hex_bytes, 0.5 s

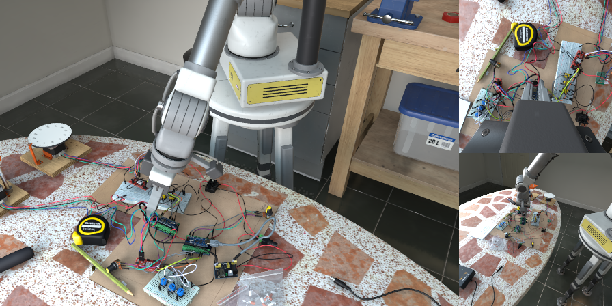R -148 565 542, -33 94 5, 17 0 98, 10. Camera 625, 0 62 79, 100 -1 0

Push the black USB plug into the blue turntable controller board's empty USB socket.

74A7FB73B808B777F9EEC
